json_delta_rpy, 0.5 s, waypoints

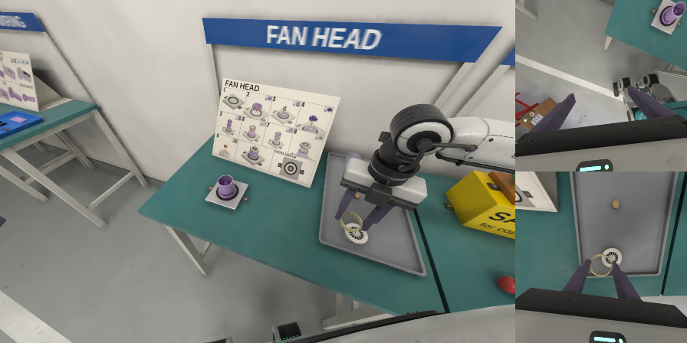R 330 -291 875, -1 -1 -100, -64 -77 1, 53. L 304 356 1084, 0 0 -100, 0 -100 0, 128. Base. Head -10 45. Camera 150 -14 1272, 70 -12 -71, -17 -99 0

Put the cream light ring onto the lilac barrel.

{"right": {"position": {"x": 105.1, "y": 171.2, "z": 22.8}, "rotation": {"roll": 0.4, "pitch": -0.2, "yaw": 0.0}, "grip": 0.34}, "left": {"position": {"x": 0.2, "y": -0.1, "z": 0.3}, "rotation": {"roll": -0.1, "pitch": 0.0, "yaw": 0.0}}}
